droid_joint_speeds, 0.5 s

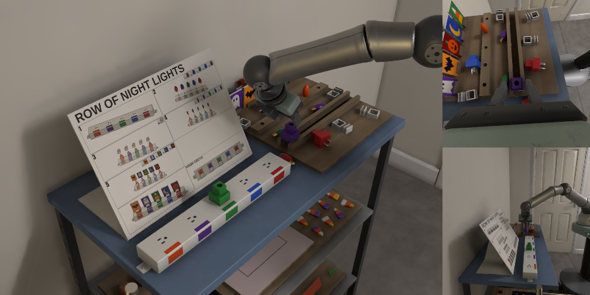R joints -5 56 -5 59 -27 83 125, 661 -83 965, -25 -52 -82, -90 44 0, 40. Torso joints 539. Base. Camera 493 1015 1703, 24 -76 -61, -95 -30 0

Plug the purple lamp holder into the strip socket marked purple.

[0.01, 0.05, -0.02, 0.07, 0.00, -0.11, 0.04, 0.64, 0.000, 0.000, 0.000, 0.000]
